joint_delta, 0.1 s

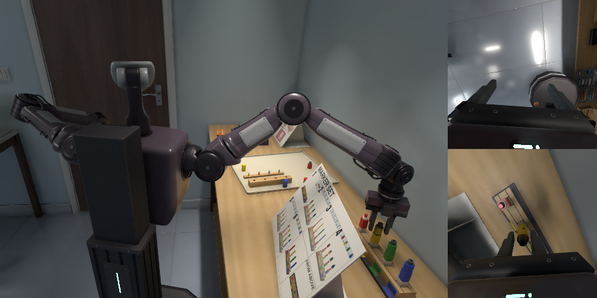R joints -13 133 -94 73 30 57 -55, 91 -774 118, 0 -1 -100, -21 -98 1, 34. L joints -35 116 18 114 -64 12 128, 404 380 3, 0 0 -100, 0 -100 0, 110. Torso joints 581. Base. Camera -693 -390 706, 90 15 -41, 17 -98 2

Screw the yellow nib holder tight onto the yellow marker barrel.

R456479471469626485374480 B500500500
